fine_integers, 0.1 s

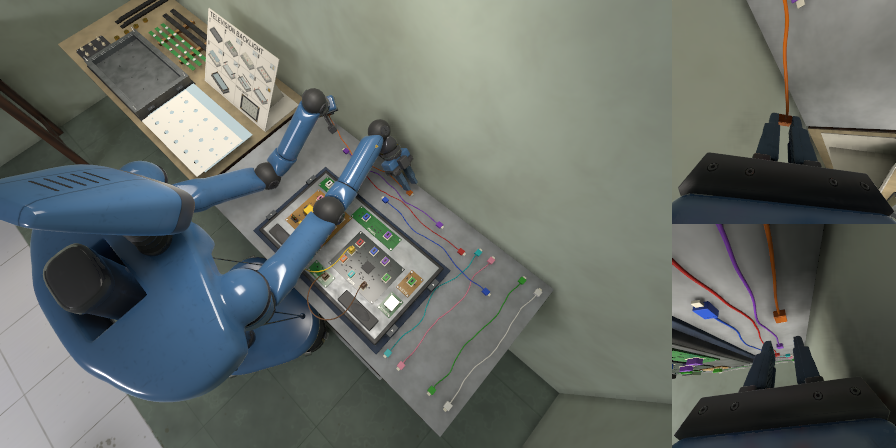R 733 -222 62, 0 -71 -71, 100 0 0, 28. L 729 182 127, 47 29 -84, -79 56 -25, 17. Base. Camera 152 -516 1155, 24 31 -92, 71 -71 -6
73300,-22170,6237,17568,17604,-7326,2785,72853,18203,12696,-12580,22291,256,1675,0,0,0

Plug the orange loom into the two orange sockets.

73292,-22179,6264,17568,17636,-7301,2785,72855,18184,12679,-12579,22297,263,0,-14,5,1
